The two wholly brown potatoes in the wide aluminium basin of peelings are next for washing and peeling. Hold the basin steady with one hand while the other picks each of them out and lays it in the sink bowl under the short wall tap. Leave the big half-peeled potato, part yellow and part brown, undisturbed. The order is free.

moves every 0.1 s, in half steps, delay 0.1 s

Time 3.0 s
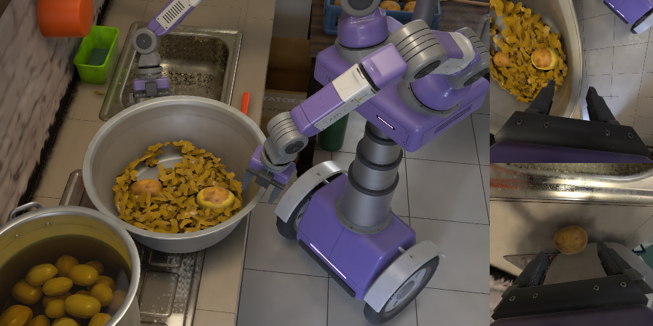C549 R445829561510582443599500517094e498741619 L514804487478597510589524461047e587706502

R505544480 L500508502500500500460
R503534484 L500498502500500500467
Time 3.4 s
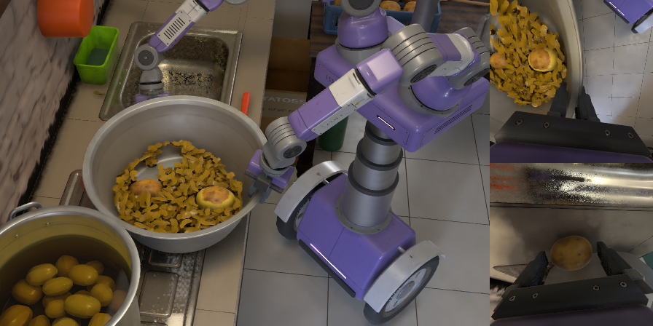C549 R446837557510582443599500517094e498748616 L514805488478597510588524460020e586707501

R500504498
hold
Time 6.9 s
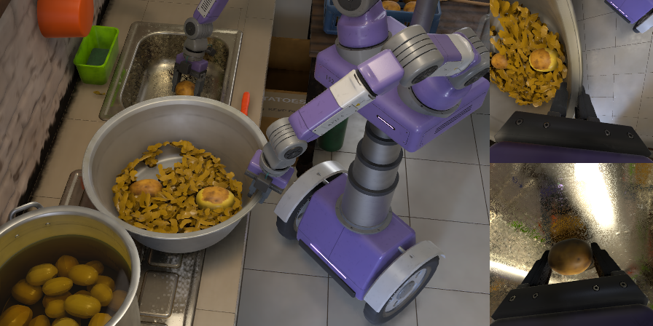C549 R458871642481592466587500450073e510754660 L514805488477597510588525460019e587707501

R500500500
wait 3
R500500500500500500521
hold
hold
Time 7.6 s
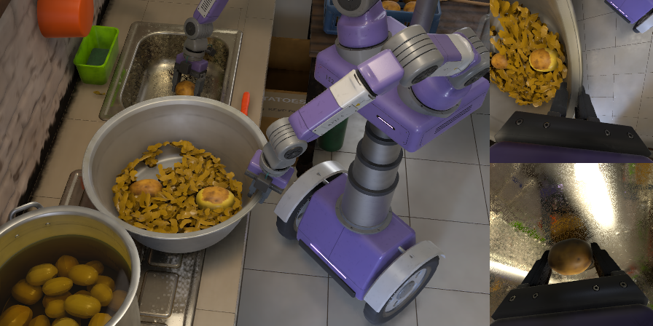C549 R458871642481592466587500450073e510754660 L514805488477597510588525460019e587707501

hold
hold
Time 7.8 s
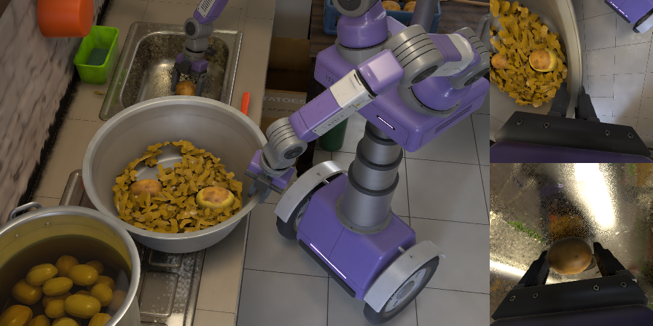C549 R458871642481592466587500450094e510754660 L514805488477597510588525460019e587707501

hold
hold
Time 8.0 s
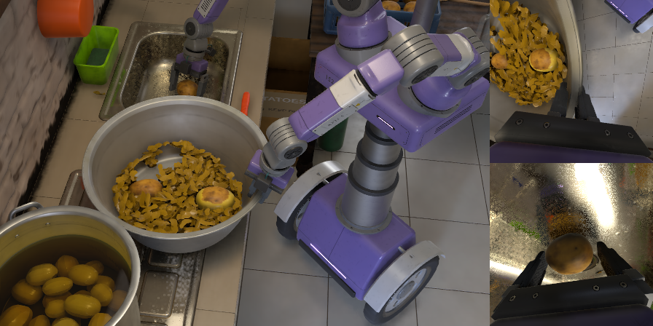C549 R458871642481592466587500450094e510754660 L514805488477597510588525460019e587707501

hold
hold
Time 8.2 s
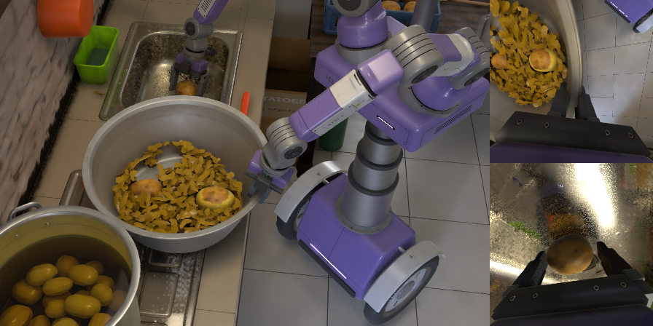C549 R458871642481592466587500450094e510754660 L514805488477597510588525460019e587707501

hold
hold
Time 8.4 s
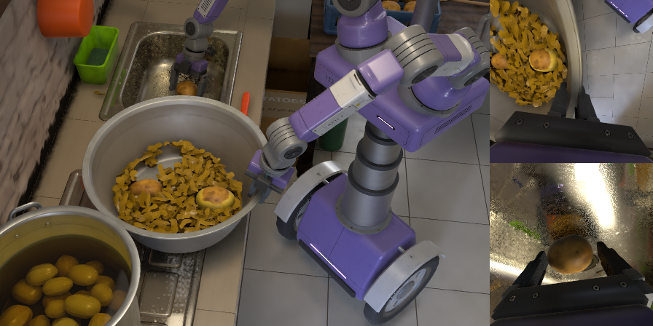C549 R458871642481592466587500450094e510754660 L514805488477597510588525460019e587707501

hold
R500496500
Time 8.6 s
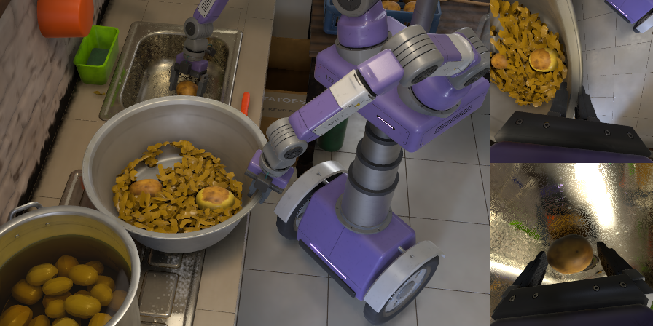C549 R458871642481592466587500450094e510754660 L514805488477597510588525460019e587707501

R498474494
R493448488
